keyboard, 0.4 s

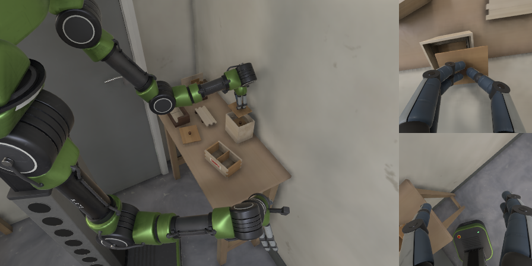R 194 832 377, 42 91 4, -13 11 -99, 126, tips 0 -75 146, 12 74 147, -12 74 147. L 157 842 968, 6 100 3, -22 -2 98, 3, tips 0 10 145, 12 -9 147, -12 -11 147. Base. Camera 1005, -3 73 69, 100 4 0

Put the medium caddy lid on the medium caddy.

L> d6 f1 s14 j1 x3
